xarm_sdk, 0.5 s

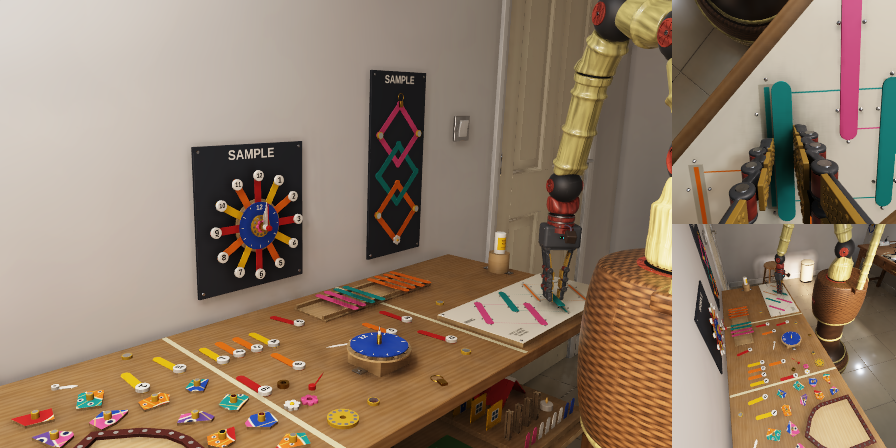R 427 -229 45, 0 0 -100, 64 77 0, 18. Base. Camera -344 1097 527, 77 -60 -21, -62 -79 1
arm.set_servo_cartesian([427.1, -229.0, 45.5, 179.7, 0.0, 140.4])
arm.set_gripper_position(117)
base.move(0.0, 0.0, 0.0)

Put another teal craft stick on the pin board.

arm.set_servo_cartesian([426.5, -230.6, 44.9, 180.1, 0.1, 140.5])
arm.set_gripper_position(100)
base.move(0.2, 0.0, 0.0)
